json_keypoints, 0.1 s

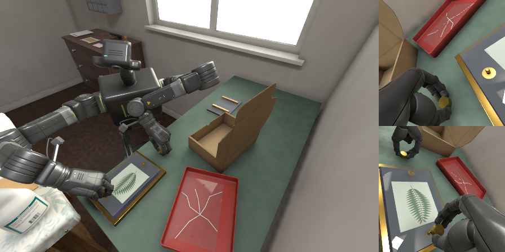R 570 -199 60, 0 0 -100, 28 96 0, 17, tips 15 30 124, 23 61 126, 6 62 125, -10 43 56, -22 41 51. L 431 40 -3, 0 0 -100, -83 -56 0, 17, tips 15 -31 124, 24 -64 125, 6 -63 125, -10 -41 57, -21 -40 53. Base. Camera 934 -32 605, -67 28 -68, 40 92 -1
{"right": {"points": [570.0, -199.8, 180.0, 564.7, -217.1, 60.0, 575.0, -181.6, 60.1], "thumb": [15.0, 29.5, 124.3], "index": [23.3, 61.2, 125.5], "middle": [6.2, 61.8, 125.5], "ring": [-10.3, 42.6, 55.8], "little": [-21.7, 41.4, 51.0]}, "left": {"points": [431.4, 39.7, 116.9, 416.0, 29.4, -3.1, 446.8, 50.1, -3.1], "thumb": [15.3, -31.5, 124.0], "index": [23.7, -63.7, 124.8], "middle": [5.5, -63.4, 124.9], "ring": [-9.5, -40.8, 57.3], "little": [-21.4, -40.4, 52.6]}, "base": [0.0, 0.0, 0.000]}

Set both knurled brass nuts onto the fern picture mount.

{"right": {"points": [569.8, -199.7, 180.3, 566.6, -209.9, 60.3, 572.8, -188.6, 60.3], "thumb": [16.2, 43.7, 120.2], "index": [22.2, 54.4, 123.5], "middle": [6.0, 54.2, 122.2], "ring": [-10.6, 42.1, 56.0], "little": [-21.2, 41.4, 51.3]}, "left": {"points": [431.6, 39.5, 133.8, 422.5, 33.3, 13.8, 440.8, 45.6, 13.9], "thumb": [15.4, -43.5, 120.0], "index": [22.7, -57.0, 123.0], "middle": [5.5, -57.4, 122.8], "ring": [-10.1, -41.3, 56.6], "little": [-21.4, -41.3, 50.8]}}
